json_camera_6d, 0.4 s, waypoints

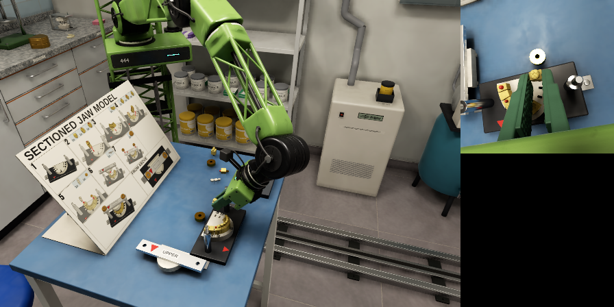R -37 129 835, -61 51 61, 32 -55 78, 14. Base. Camera 1513, -1 -82 -57
{"arm": {"position": [-0.037, 0.129, 0.835], "rotation": [-0.729, -0.663, -0.169, 0.316, -0.545, 0.776], "gripper": 0.014}, "base": [0.000, 0.000, 0.000]}

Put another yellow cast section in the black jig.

{"arm": {"position": [-0.036, 0.146, 0.845], "rotation": [-0.731, -0.663, -0.164, 0.316, -0.541, 0.779], "gripper": 0.000}, "base": [0.000, -0.001, 0.000]}
